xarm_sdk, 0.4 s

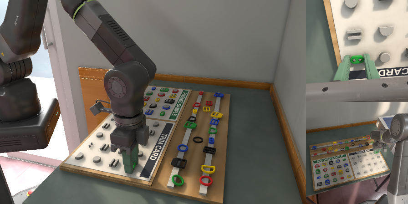R 443 -356 29, 0 0 -100, 44 90 0, 27. Camera 430 -854 439, 13 89 -43, 99 -15 -2
arm.set_servo_cartesian([443.4, -356.1, 28.7, 179.9, -0.2, 153.8])
arm.set_gripper_position(209)

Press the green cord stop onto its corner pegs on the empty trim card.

arm.set_servo_cartesian([443.2, -355.8, 27.8, 179.9, -0.1, 153.8])
arm.set_gripper_position(324)
